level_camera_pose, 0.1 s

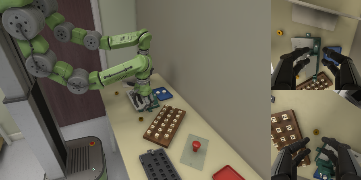R 17 613 742, 0 100 0, -75 0 67, 32, tips 18 -24 147, 18 24 147, -18 24 147, -18 -24 147. L 35 573 1013, -1 100 0, 94 1 35, 34, tips 19 25 146, 18 -25 146, -18 -24 146, -18 25 146. Base. Camera 1514, -2 57 82, 100 4 0
R504653435500600500425500567032t500500500i500500500m500500500r500500500 L509643503499600500594501535034t500500500i500500500m500500500r500500500 B500500500

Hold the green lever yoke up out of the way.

R504651436500600500425500567032 L509653503500600500594500534034
